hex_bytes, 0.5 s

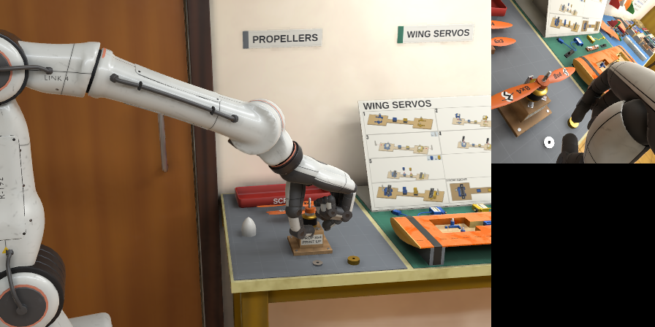R 137 447 961, 7 100 3, 86 -8 50, 9, tips 25 44 155, 25 88 157, 9 62 96, -14 58 84, -31 57 75. Camera 517, -1 29 96, 100 3 0

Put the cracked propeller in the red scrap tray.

9768D662580384647EE7E80A7DD7FD8028187F27F480883E80380081F8097F1846
